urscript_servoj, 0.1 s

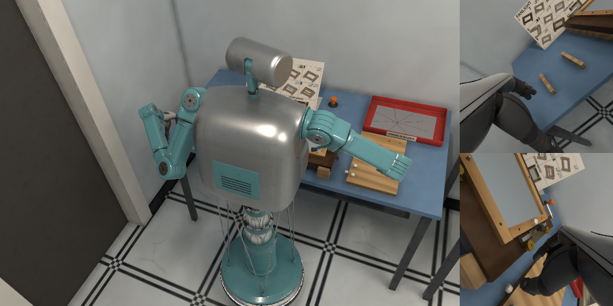R joints 17 62 -60 135 1 -75 55, 327 -270 123, 5 -29 -96, 97 23 -2, 23, tips 15 20 125, 15 74 126, 6 44 74. L joints -33 9 71 130 66 -89 -38, 151 490 196, 0 0 -100, -100 0 0, 96, tips 15 12 123, 21 -106 124, 4 -106 125. Torso joints 426. Base. Camera -910 -423 1401, 60 35 -72, 41 -91 -9
servoj([0.3043, 1.0841, -1.0495, 2.3502, 0.0252, -1.3097, 0.9580]) # right
rq_move(193) # right
set_thumb([0.015, 0.020, 0.125]) # right
set_index([0.015, 0.074, 0.126]) # right
set_middle([0.006, 0.044, 0.074]) # right
servoj([-0.5717, 0.1516, 1.2358, 2.2709, 1.1595, -1.5526, -0.6647]) # left
rq_move(0) # left
set_thumb([0.015, 0.012, 0.123]) # left
set_index([0.021, -0.106, 0.124]) # left
set_middle([0.004, -0.106, 0.125]) # left
set_torso([0.426])
set_base([0.000, 0.000, 0.0000])

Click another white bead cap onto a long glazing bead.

servoj([0.2722, 1.0132, -1.0612, 2.2880, -0.0831, -1.4117, 1.0167]) # right
rq_move(209) # right
set_thumb([0.015, 0.024, 0.124]) # right
set_index([0.015, 0.069, 0.125]) # right
set_middle([0.006, 0.043, 0.075]) # right
servoj([-0.5720, 0.1509, 1.2360, 2.2721, 1.1595, -1.5527, -0.6644]) # left
set_base([0.000, 0.000, -0.0001])
